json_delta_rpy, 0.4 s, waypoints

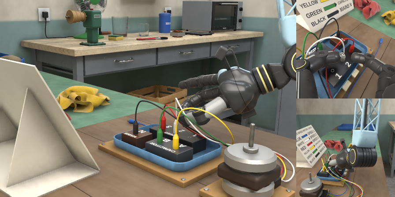R 761 -45 89, 72 -52 -45, -56 -83 6, 23, tips 0 -24 158, 30 124 157, 0 22 160, -30 125 157. Base. Camera 1174 658 333, -41 -88 -25, -91 42 1

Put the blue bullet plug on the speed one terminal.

{"arm": {"position": {"x": -8.5, "y": -18.1, "z": 50.0}, "rotation": {"roll": -7.7, "pitch": 14.3, "yaw": 13.6}, "thumb": {"thumb_x": 0.0, "thumb_y": 0.2, "thumb_z": 0.1}, "index": {"index_x": 0.0, "index_y": 0.8, "index_z": -0.4}, "middle": {"middle_x": 0.0, "middle_y": 0.3, "middle_z": 0.2}, "ring": {"ring_x": 0.0, "ring_y": 0.1, "ring_z": -0.1}}, "base": {"forward": 0.4, "left": 0.1, "turn_left": 0.0}}
